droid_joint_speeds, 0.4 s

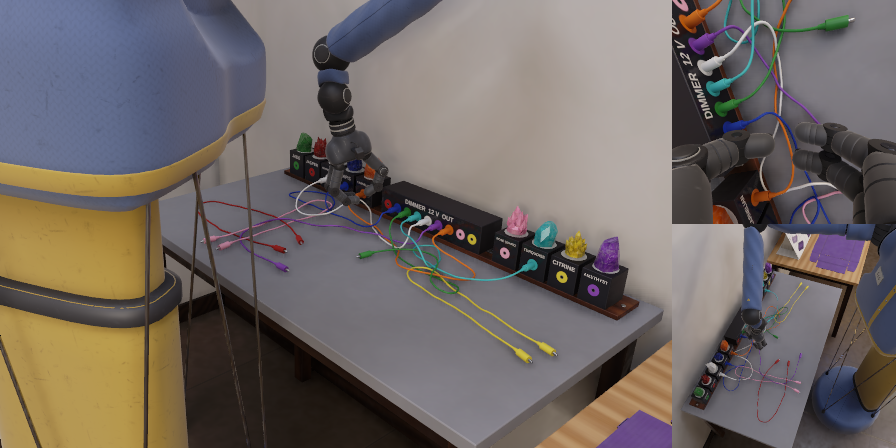R joints 87 25 -127 104 -66 -22 43, 680 -193 89, 14 -25 -96, -59 76 -28, 18, tips 0 -21 159, 15 20 160, -15 20 160. Torso joints 918. Base. Camera -837 -649 723, 86 30 -41, 34 -94 2

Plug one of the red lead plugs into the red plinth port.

[0.01, 0.19, -0.03, 0.26, 0.38, -0.22, -1.53, 0.88, 0.000, 0.000, 0.000, 0.000, 0.000, 0.000, 0.000, 0.000, 0.000, 0.001, 0.000, 0.000, 0.000]
